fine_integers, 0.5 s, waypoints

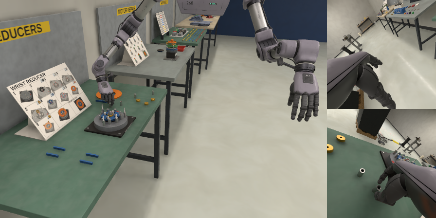R 251 -501 32, 0 0 -100, 65 76 0, 12, tips 16 28 124, 22 65 125, 5 44 74, -11 40 66, -27 37 59. L 593 425 300, 0 0 -100, -100 0 0, 96, tips 15 12 123, 26 -105 124, 5 -106 125, -16 -106 122, -40 -102 103. Base. Camera 1467 150 692, -86 -21 -46, -25 97 3
25116,-50102,3232,-10952,-29436,11,1187,1553,2751,12385,2208,6513,12546,500,4364,7418,-1131,4009,6563,-2700,3739,5941,59255,42463,29983,-22214,22214,0,9600,1502,1197,12309,2592,-10542,12444,500,-10619,12530,-1612,-10633,12168,-3972,-10202,10319,0,0,0

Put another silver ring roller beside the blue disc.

25118,-50116,3244,-10964,-29485,16,410,1457,3244,12386,2078,5699,12554,500,4365,7429,-1147,4014,6538,-2723,3732,5947,59258,42466,29995,-22215,22212,-1,9600,1500,1196,12309,2592,-10541,12444,500,-10617,12530,-1612,-10633,12168,-3972,-10201,10319,49,-3,-1
